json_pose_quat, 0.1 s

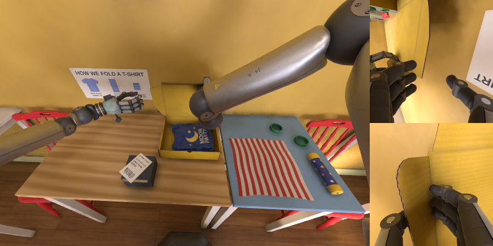R 679 -65 302, 99 0 -15, -15 1 -99, 2, tips 0 -13 145, 23 6 146, 0 6 145, -23 6 145. L 683 251 231, 56 -83 1, 83 56 0, 50, tips 0 34 145, 23 -33 146, 0 -33 147, -23 -33 146. Base. Head 2 46. Camera 134 5 633, 69 2 -72, 3 -100 0
{"right": {"position": [0.679, -0.065, 0.302], "rotation": [0.464, -0.532, 0.540, -0.458], "gripper": 0.002, "thumb": [0.000, -0.013, 0.145], "index": [0.023, 0.006, 0.146], "middle": [0.000, 0.006, 0.145], "ring": [-0.023, 0.006, 0.145]}, "left": {"position": [0.683, 0.251, 0.231], "rotation": [0.625, 0.331, 0.623, -0.335], "gripper": 0.050, "thumb": [0.000, 0.034, 0.145], "index": [0.023, -0.033, 0.146], "middle": [0.000, -0.033, 0.147], "ring": [-0.023, -0.033, 0.146]}, "base": [0.000, 0.000, 0.000], "head": [0.030, 0.801]}

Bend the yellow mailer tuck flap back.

{"right": {"position": [0.681, -0.066, 0.293], "rotation": [0.470, -0.522, 0.534, -0.471], "gripper": 0.000, "thumb": [0.000, -0.003, 0.141], "index": [0.023, 0.005, 0.145], "middle": [0.000, 0.005, 0.145], "ring": [-0.023, 0.005, 0.145]}, "left": {"position": [0.684, 0.250, 0.231], "thumb": [0.000, 0.035, 0.145], "index": [0.023, -0.033, 0.147], "middle": [0.000, -0.033, 0.146], "ring": [-0.023, -0.032, 0.147]}, "head": [0.029, 0.802]}
